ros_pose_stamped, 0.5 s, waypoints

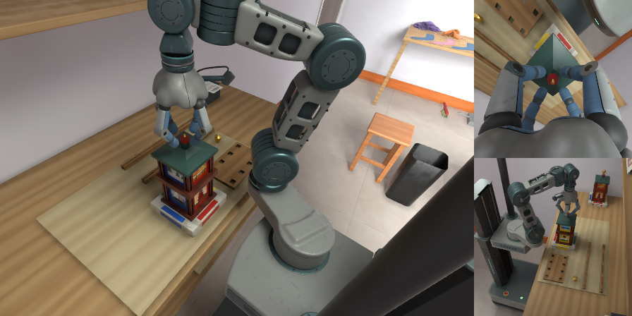R 385 68 287, 0 0 -100, -6 100 0, 44, tips 0 -32 157, 31 0 157, 0 32 157, -31 0 157. Base. Camera 31 381 655, 40 -61 -68, -80 -60 8
pose: {position: {x: 0.3848, y: 0.0684, z: 0.2872}, orientation: {x: -0.032, y: 0.999, z: 0.000, w: 0.001}}
gripper: {position: 0.0442}
thumb: {thumb_x: 0.0000, thumb_y: -0.0316, thumb_z: 0.1574}
index: {index_x: 0.0311, index_y: 0.0000, index_z: 0.1572}
middle: {middle_x: 0.0000, middle_y: 0.0317, middle_z: 0.1574}
ring: {ring_x: -0.0309, ring_y: 0.0000, ring_z: 0.1571}
base: {forward: 0.0000, left: 0.0000, turn_left: 0.000}

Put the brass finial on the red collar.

pose: {position: {x: 0.3956, y: 0.0577, z: 0.3101}, orientation: {x: -0.032, y: 0.999, z: 0.000, w: 0.001}}
gripper: {position: 0.0447}
index: {index_x: 0.0318, index_y: 0.0000, index_z: 0.1569}
middle: {middle_x: 0.0000, middle_y: 0.0325, middle_z: 0.1573}
ring: {ring_x: -0.0316, ring_y: 0.0000, ring_z: 0.1569}
